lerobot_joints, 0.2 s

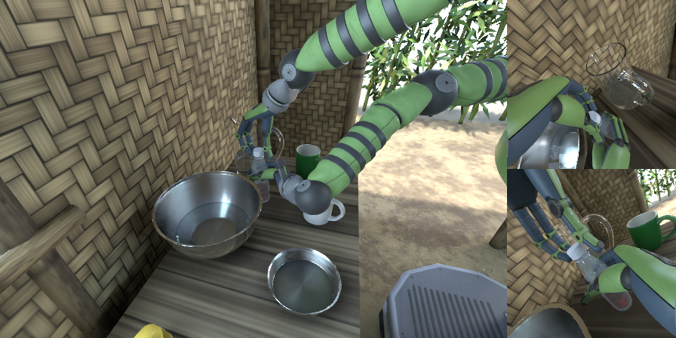R joints -22 97 24 41 61 -89 14, 840 73 82, 90 -10 -42, -11 -99 0, 21, tips 15 24 147, 23 64 143, 6 57 144. L joints -26 56 -22 74 -6 21 0, 802 56 168, -1 6 -100, -96 28 3, 47, tips 15 -10 146, 23 -72 144, 6 -73 144. Torso joints 512. Camera 615 634 528, 29 -77 -56, -95 -31 -5
{"right_j1.pos": -22.3, "right_j2.pos": 97.4, "right_j3.pos": 24.5, "right_j4.pos": 40.8, "right_j5.pos": 61.1, "right_j6.pos": -88.9, "right_j7.pos": 14.4, "right_grip.pos": 18, "right_thumb_x.pos": 15.3, "right_thumb_y.pos": 23.8, "right_thumb_z.pos": 147.4, "right_index_x.pos": 23.2, "right_index_y.pos": 63.5, "right_index_z.pos": 143.4, "right_middle_x.pos": 6.0, "right_middle_y.pos": 56.7, "right_middle_z.pos": 143.6, "left_j1.pos": -26.3, "left_j2.pos": 56.4, "left_j3.pos": -21.5, "left_j4.pos": 73.8, "left_j5.pos": -6.3, "left_j6.pos": 21.0, "left_j7.pos": 0.3, "left_grip.pos": 40, "left_thumb_x.pos": 15.0, "left_thumb_y.pos": -9.8, "left_thumb_z.pos": 146.1, "left_index_x.pos": 23.2, "left_index_y.pos": -71.8, "left_index_z.pos": 143.7, "left_middle_x.pos": 5.5, "left_middle_y.pos": -72.5, "left_middle_z.pos": 143.5, "t1.pos": 512.4}

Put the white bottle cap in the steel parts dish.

{"right_j1.pos": -22.3, "right_j2.pos": 97.5, "right_j3.pos": 24.5, "right_j4.pos": 40.6, "right_j5.pos": 61.1, "right_j6.pos": -88.9, "right_j7.pos": 14.3, "right_grip.pos": 5, "right_thumb_x.pos": 16.4, "right_thumb_y.pos": 36.4, "right_thumb_z.pos": 146.8, "right_index_x.pos": 22.2, "right_index_y.pos": 54.8, "right_index_z.pos": 140.8, "right_middle_x.pos": 6.0, "right_middle_y.pos": 51.3, "right_middle_z.pos": 141.7, "left_j1.pos": -9.6, "left_j2.pos": 55.7, "left_j3.pos": 1.6, "left_j4.pos": 68.1, "left_j5.pos": -8.4, "left_j6.pos": 28.8, "left_j7.pos": -27.6, "left_grip.pos": 40, "left_thumb_x.pos": 15.1, "left_thumb_y.pos": -9.9, "left_thumb_z.pos": 146.0, "left_index_x.pos": 23.2, "left_index_y.pos": -72.6, "left_index_z.pos": 143.9, "left_middle_x.pos": 5.5, "left_middle_y.pos": -72.6, "left_middle_z.pos": 143.5, "t1.pos": 512.4}
